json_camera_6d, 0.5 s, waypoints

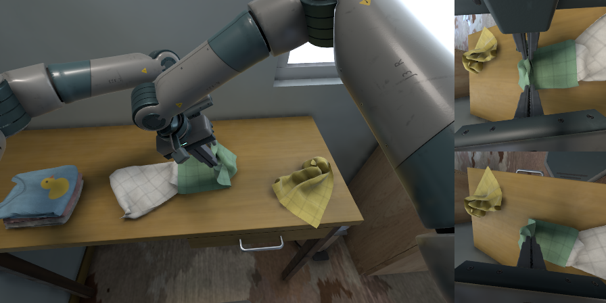R -43 29 628, 38 43 82, -90 37 22, 2. L -51 -31 698, 41 70 59, -90 40 14, 3. Base. Head -5 49. Camera 1422, 0 -66 -75
{"right": {"position": [-0.043, 0.029, 0.628], "rotation": [0.206, 0.824, -0.528, -0.903, 0.368, 0.222], "gripper": 0.002}, "left": {"position": [-0.051, -0.031, 0.698], "rotation": [0.136, 0.589, -0.797, -0.904, 0.403, 0.143], "gripper": 0.003}, "base": [0.000, 0.000, 0.000], "head": [-0.081, 0.851]}

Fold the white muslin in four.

{"right": {"position": [-0.086, 0.053, 0.644], "rotation": [0.212, 0.812, -0.544, -0.807, 0.459, 0.371], "gripper": 0.005}, "left": {"position": [-0.085, -0.013, 0.709], "rotation": [0.109, 0.583, -0.805, -0.810, 0.521, 0.268], "gripper": 0.004}, "base": [0.000, 0.000, 0.000], "head": [-0.082, 0.851]}
